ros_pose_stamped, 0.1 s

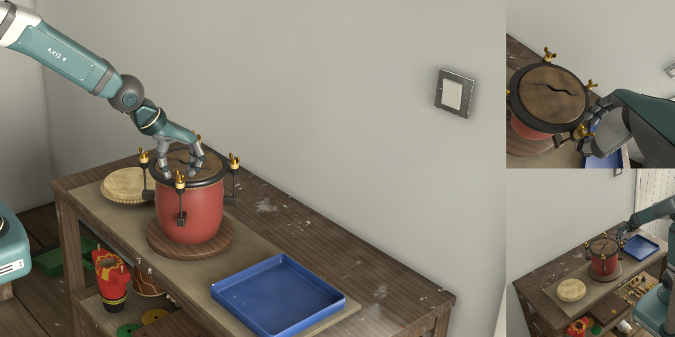R 489 -97 253, -1 0 -100, 97 -25 -1, 36, tips 15 21 124, 24 72 125, 6 72 125. Base. Camera -290 -1314 1029, 56 68 -47, 78 -62 2
pose: {position: {x: 0.4886, y: -0.0967, z: 0.2530}, orientation: {x: -0.792, y: -0.611, z: 0.002, w: 0.003}}
gripper: {position: 0.0357}
thumb: {thumb_x: 0.0154, thumb_y: 0.0215, thumb_z: 0.1244}
index: {index_x: 0.0236, index_y: 0.0723, index_z: 0.1255}
middle: {middle_x: 0.0060, middle_y: 0.0720, middle_z: 0.1254}
base: {forward: 0.0000, left: 0.0000, turn_left: 0.000}

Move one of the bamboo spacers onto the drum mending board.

pose: {position: {x: 0.4888, y: -0.0967, z: 0.2369}, orientation: {x: -0.792, y: -0.611, z: -0.001, w: -0.002}}
thumb: {thumb_x: 0.0153, thumb_y: 0.0214, thumb_z: 0.1244}
index: {index_x: 0.0245, index_y: 0.0723, index_z: 0.1255}
middle: {middle_x: 0.0060, middle_y: 0.0714, middle_z: 0.1254}
